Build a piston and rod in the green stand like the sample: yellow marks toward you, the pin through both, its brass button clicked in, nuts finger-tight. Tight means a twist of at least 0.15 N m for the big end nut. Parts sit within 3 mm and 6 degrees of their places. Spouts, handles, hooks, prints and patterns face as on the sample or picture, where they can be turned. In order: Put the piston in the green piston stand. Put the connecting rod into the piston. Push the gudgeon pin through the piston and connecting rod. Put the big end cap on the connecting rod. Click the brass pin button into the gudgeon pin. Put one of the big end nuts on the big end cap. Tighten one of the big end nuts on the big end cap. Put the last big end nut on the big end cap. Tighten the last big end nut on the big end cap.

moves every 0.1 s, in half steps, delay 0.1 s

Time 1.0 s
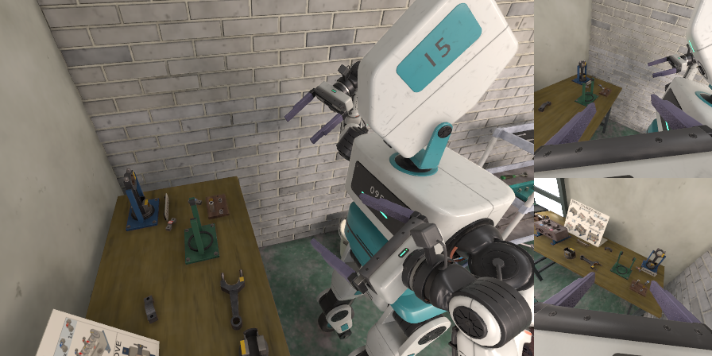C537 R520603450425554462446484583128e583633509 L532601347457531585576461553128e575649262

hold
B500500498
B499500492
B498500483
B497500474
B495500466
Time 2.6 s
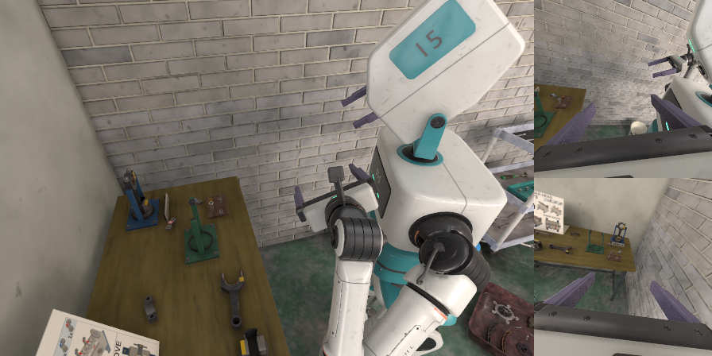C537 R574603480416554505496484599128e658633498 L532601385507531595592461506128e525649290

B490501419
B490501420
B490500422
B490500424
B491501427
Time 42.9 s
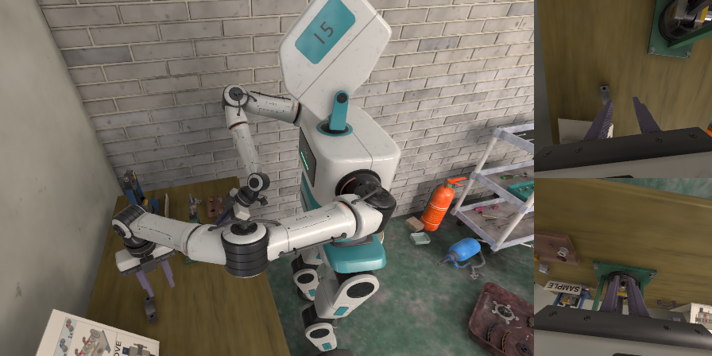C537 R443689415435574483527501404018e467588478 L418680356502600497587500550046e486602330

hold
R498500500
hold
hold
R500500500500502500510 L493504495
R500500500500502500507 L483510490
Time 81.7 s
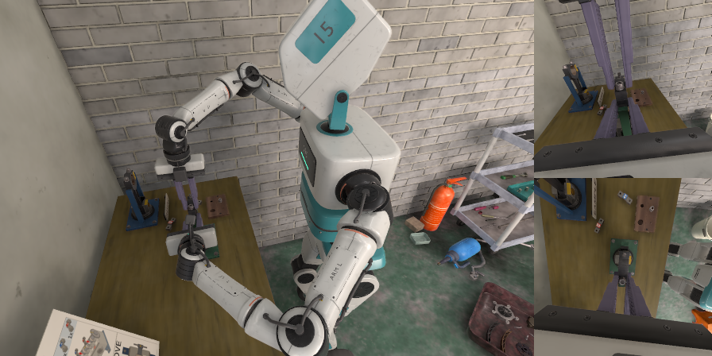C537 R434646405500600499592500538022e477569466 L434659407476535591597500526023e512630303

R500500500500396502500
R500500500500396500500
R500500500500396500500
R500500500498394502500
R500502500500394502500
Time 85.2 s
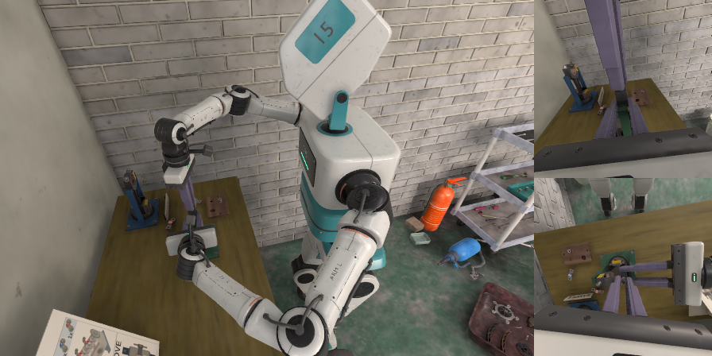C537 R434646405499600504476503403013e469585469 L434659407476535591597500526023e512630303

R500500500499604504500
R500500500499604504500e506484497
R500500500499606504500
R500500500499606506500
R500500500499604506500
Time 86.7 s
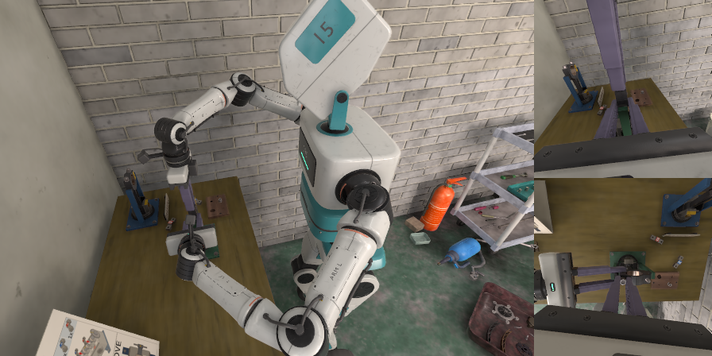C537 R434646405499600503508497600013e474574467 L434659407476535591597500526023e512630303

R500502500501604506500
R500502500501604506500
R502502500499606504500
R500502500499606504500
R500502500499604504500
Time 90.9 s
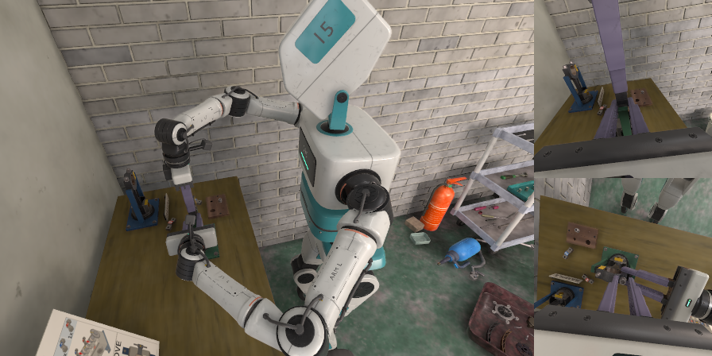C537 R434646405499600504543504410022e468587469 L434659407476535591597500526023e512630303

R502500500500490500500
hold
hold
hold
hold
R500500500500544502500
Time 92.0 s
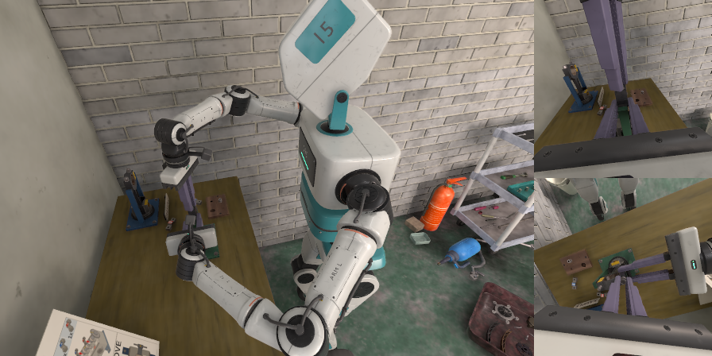C537 R434647405499600504458503409013e469585469 L434659407476535591597500526023e512630303

R500500500499604504500
R500500500499604504500
R500500500499604504500
R500500500499606504500
R500500500499606506500
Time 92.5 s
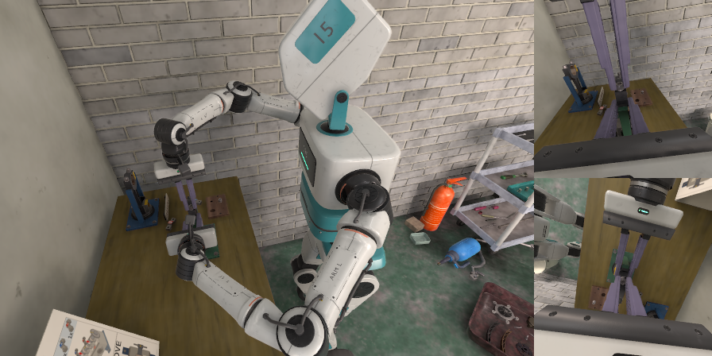C537 R434647405499600504401500485013e470582469 L434659407476535591597500526023e512630303

R500500500499604506500
R500500500499604504500e509480495
R500500500499604504500
R500500500501604506500
R500500500501604506500
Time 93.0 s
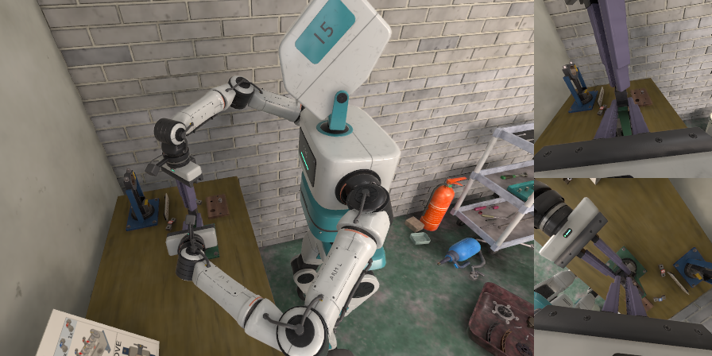C537 R434647405499600503433497574013e472578468 L434659407476535591597500526023e512630303

R498500500501606506500
R498500500501606506500
R500500500499604506500
R500500502499604506500
R500500502501604504500
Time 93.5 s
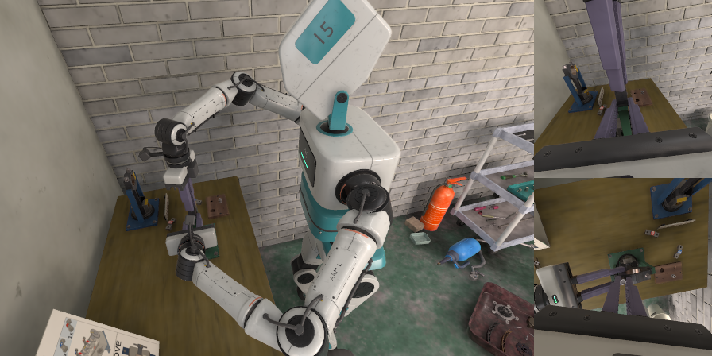C537 R434647405498600503526497596013e474574467 L434659407476535591597500526023e512630303

R500500500501604504500e514482484
R500500500501606504500
R500500500501606504500
R500500500499604504500
R500500500499598504510
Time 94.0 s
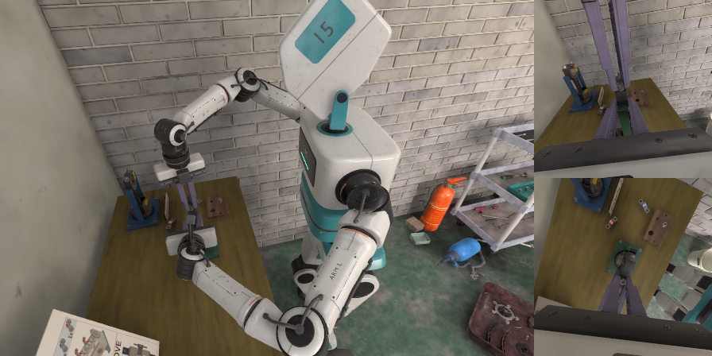C537 R434647405499600504595500530013e478570463 L434659407476535591597500526023e512630303

R502500500501566504509
R500500500500530502500
R500500500500510500500
hold
hold
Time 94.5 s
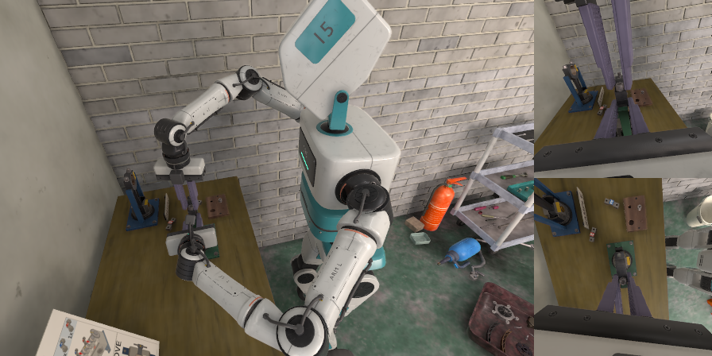C537 R434647405499600504600501499023e479569462 L434659407476535591597500526023e512630303

hold
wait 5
R500500500500456498500
R500500500502412498500
R500500502501396496500
R500498500501396496500
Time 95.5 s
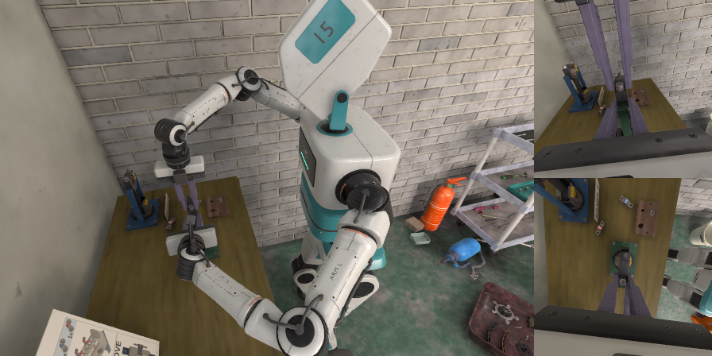C537 R434647405498600504592500540022e477571464 L434659407476535591597500526023e512630303

R500500500501396496500
R500500500501396496500e493510507
R498500502501396496500
R500500500501394496500
R500500500501394496500
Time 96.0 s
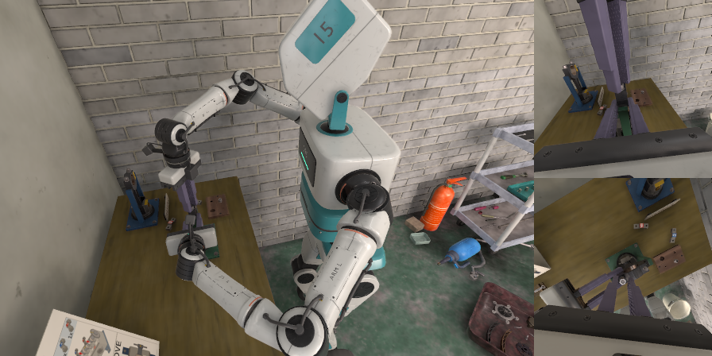C537 R434647405498600504516496599022e474575467 L434659407476535591597500526023e512630303

R500500500501396496500
R500500500501396494500
R500502500501396494500
R498500500499396496500
R500500500501394496500e497508504
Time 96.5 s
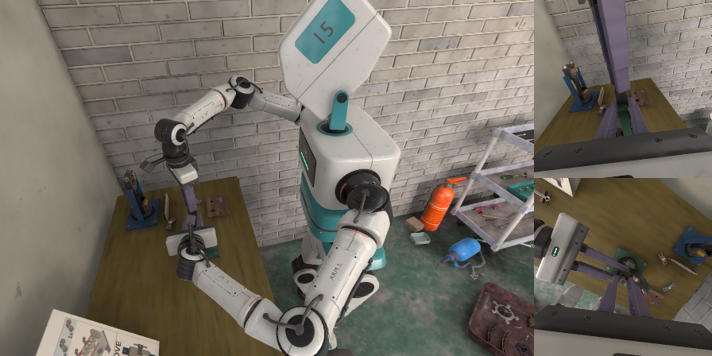C537 R434647405499600504426496567022e471579468 L434659407476535591597500526023e512630303

R500500500501394496500
R500500498501396496500
R500500498501396496500
R500500500501396496500
R500500500501396496500
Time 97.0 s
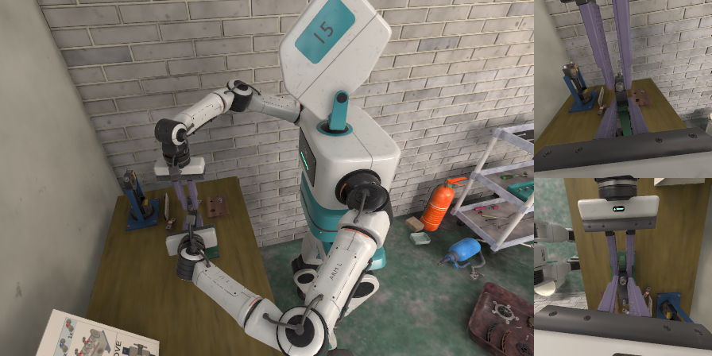C537 R434647405498600504403499474022e470583469 L434659407476535591597500526023e512630303

R500500500501394496500
R500500500501394496500
R500500500501396496500e498506498
R500502500501396496500
R500500500501396496500
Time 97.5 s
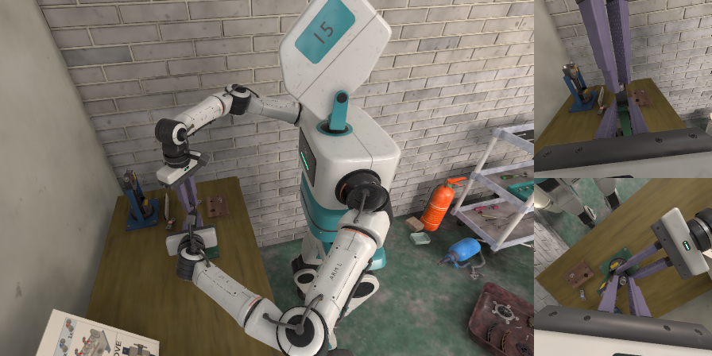C537 R434647405498600504469503405022e469585469 L434659407476535591597500526023e512630303

R500500500503394496500
R500500500501400496478
R500500500501434496500
R500500500502470498500
R500500500500490500500
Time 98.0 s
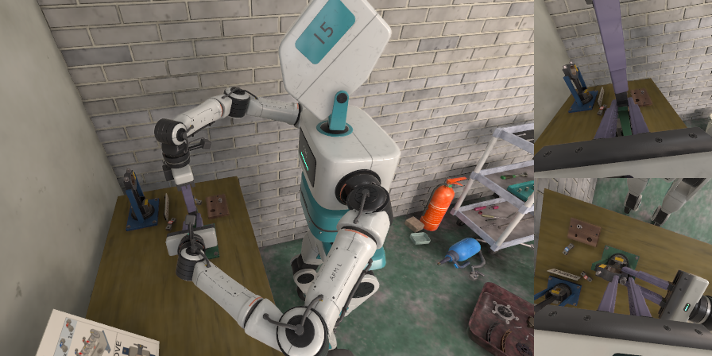C537 R434647405499600504547504412022e468588469 L434659407476535591597500526023e512630303

R500500500
hold
hold
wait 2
R500500500500544502500
R500500500499588504500
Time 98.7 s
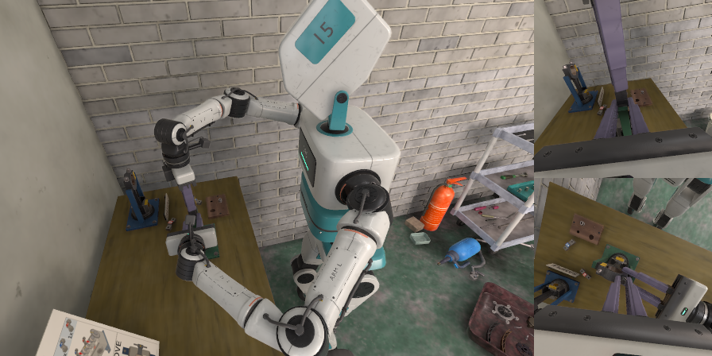C537 R434647405499600504545504411013e468587469 L434659407476535591597500526023e512630303

R500500500499604504500e504486499
R500500500499604504500
R500500500501604504500
R500500500501604506500
R500500500499606506500
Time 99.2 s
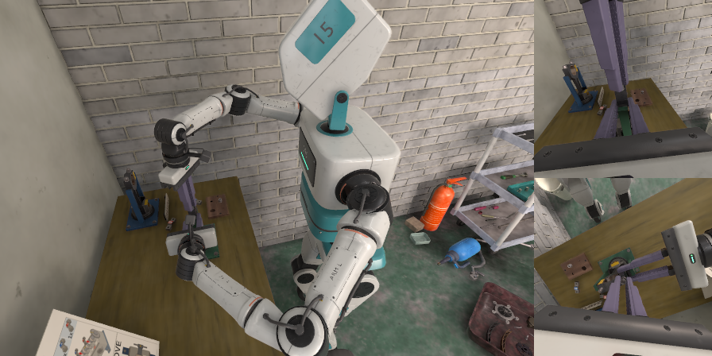C537 R434647405499600504451503413013e469585469 L434659407476535591597500526023e512630303

R500500500499606504500
R500500500499604504500e506486497
R500500500499604504500
R500500500499606506500
R500500500499606506500
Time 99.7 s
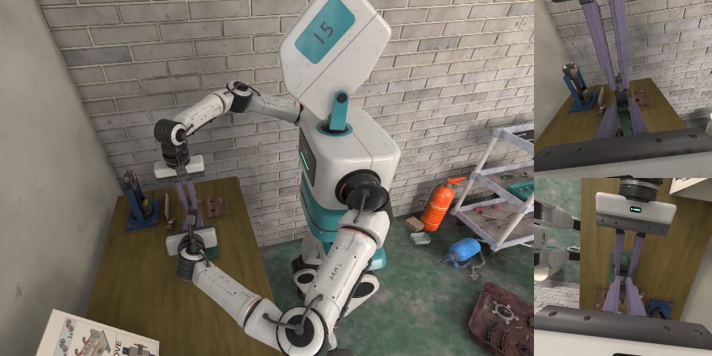C537 R434647405499600504400500494013e470581468 L434659407476535591597500526023e512630303

R500500500499604506500
R500500500499604506500e510480499
R500500500499604506500
R500500500499606504500
R500500500499606504500
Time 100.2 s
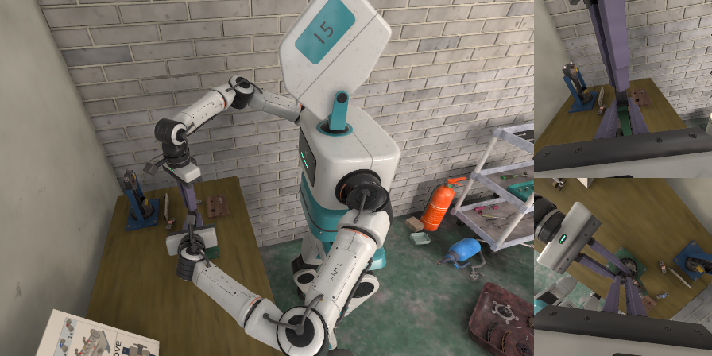C537 R434647405499600503441496580013e472578468 L434659407476535591597500526023e512630303

R500498500501604506500
R500498500501604506500
R500498500501606504500
R500498502499606504500e513480490
R500498502499604504500
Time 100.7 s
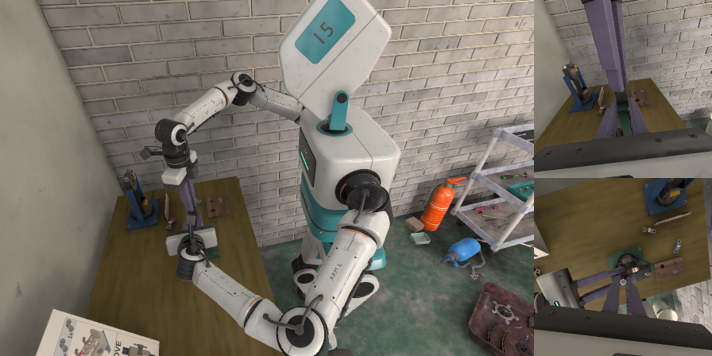C537 R434647405499600504536497593013e475574466 L434659407476535591597500526023e512630303

R502498500501604504500
R500498500501606504500
R500498500501606506500
R500498500501598504510
R502498500498566502509
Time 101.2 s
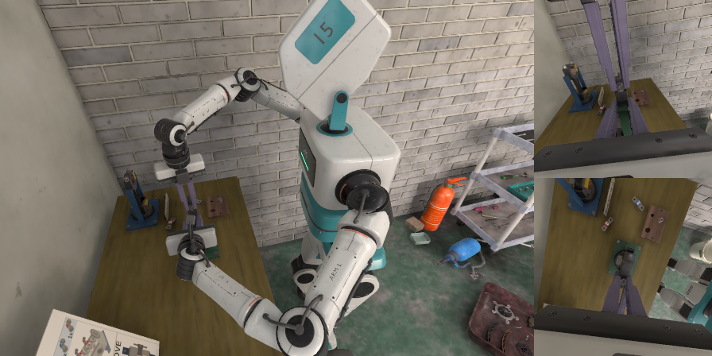C537 R434647405499600504598501521013e478570463 L434659407476535591597500526023e512630303

R500498500498530502500
R500498500500510502500
hold
hold
R500502502
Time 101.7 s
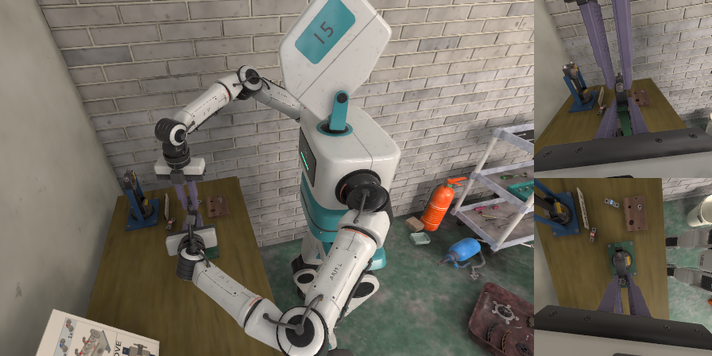C537 R434646405498600504600502498022e479569463 L434659407476535591597500526023e512630303

hold
hold
hold
R500500500500456498500
R500500500501412496500
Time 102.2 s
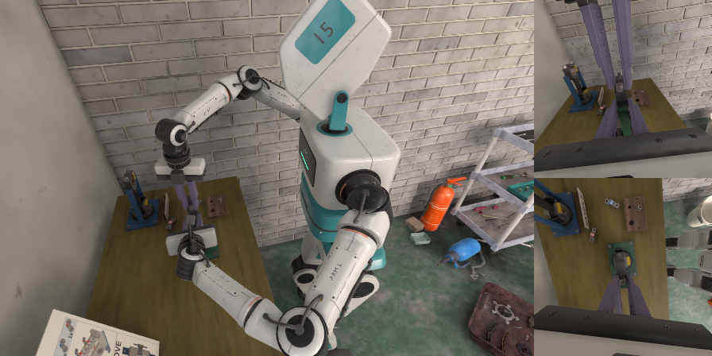C537 R434647405498600504599501512022e478569464 L434659407476535591597500526023e512630303

R500500500501396496500
R498500500501396496500
R500500500501396496500e491512505
R500500500501394496500
R500500500501394496500
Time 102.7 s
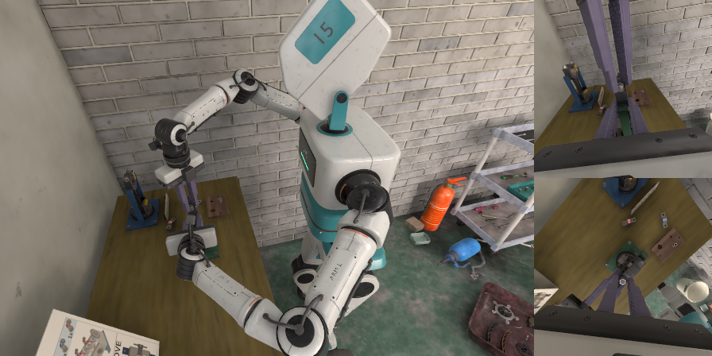C537 R434647405498600504545497589022e475573466 L434659407476535591597500526023e512630303

R500500500501396496500
R500500500501396496500
R500500500501396496500
R500500498501396496500
R500500500501394494500e494510503
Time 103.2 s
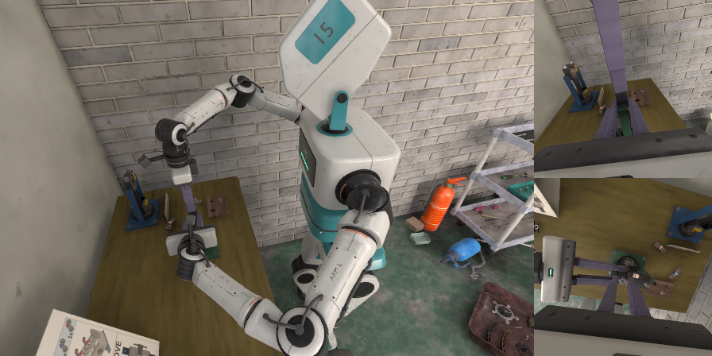C537 R434647405498600504449495586022e472578468 L434659407476535591597500526023e512630303

R500500500501394494500
R500500500501396496500
R500502500501396496500
R498500500501394496500
R500500500501394496500
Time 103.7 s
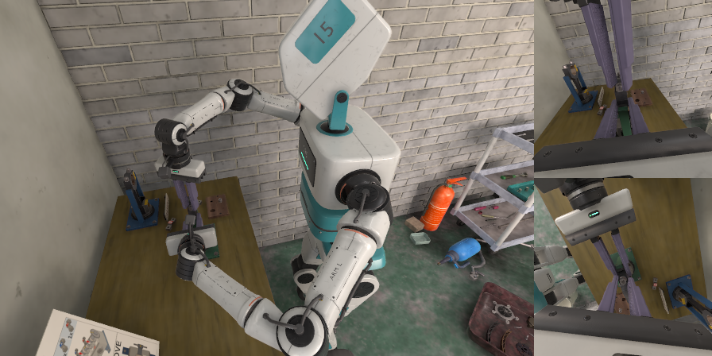C537 R434647405498600504400498504022e470581469 L434659407476535591597500526023e512630303

R500500500501396496500
R500500500501396494500
R500500500501396494500
R500500498501396496500e500504500
R500500500501396496500
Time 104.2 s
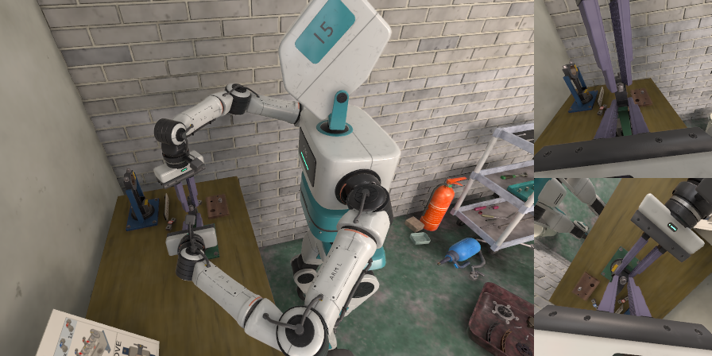C537 R434647405499600504442503418022e469584469 L434659407476535591597500526023e512630303

R502500500501394496500
R500500500501394496500
R500500500501396496500
R500500498501402496478
R500502500502434498500
